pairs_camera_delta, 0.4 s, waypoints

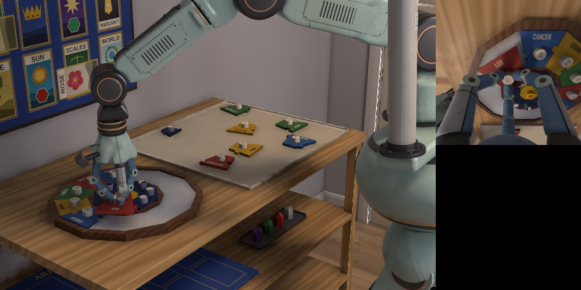R -215 110 1437, 2 92 38, -38 -35 86, 16, tips 0 -16 146, 14 8 146, -14 8 146. Base. Camera 707, -1 -93 -37

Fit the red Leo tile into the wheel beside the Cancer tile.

position x=-16 y=+21 z=-6 rotation rx=-0.3 ry=+1.8 rz=+1.2 grip=-15 thumb thumb_x=+0 thumb_y=+11 thumb_z=-6 index index_x=-15 index_y=-9 index_z=-9 middle middle_x=+14 middle_y=-10 middle_z=-8 | base forward=+0 left=+0 turn_left=+0.0
